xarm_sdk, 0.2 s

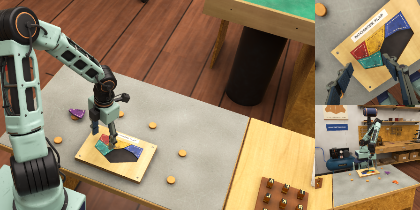R 399 -21 61, 0 0 -100, -41 -91 1, 79. Base. Camera -469 -412 1209, 68 17 -71, 34 -94 10
arm.set_servo_cartesian([398.8, -21.0, 60.6, 179.7, 0.1, -24.5])
arm.set_gripper_position(486)
base.move(0.0, 0.0, 0.0)

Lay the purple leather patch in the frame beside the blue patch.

arm.set_servo_cartesian([424.8, 11.7, 87.3, 182.5, -5.1, -16.8])
base.move(-0.2, -0.1, 0.0)
